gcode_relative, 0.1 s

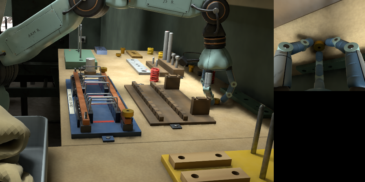R 628 -229 19, 13 -5 -99, 76 64 7, 30, tips 0 -24 146, 20 12 146, -20 11 147. Base. Camera 171 -1050 304, 25 92 -30, 97 -24 7

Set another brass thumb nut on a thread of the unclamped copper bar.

G91 G1 X0.0 Y0.0 Z0.0 A0.0 B0.0 C0.0 S22.7
M100 (thumb) 0.0 2.0 0.0
M100 (index) -2.4 -1.2 0.1
M100 (middle) 3.5 -0.9 0.1
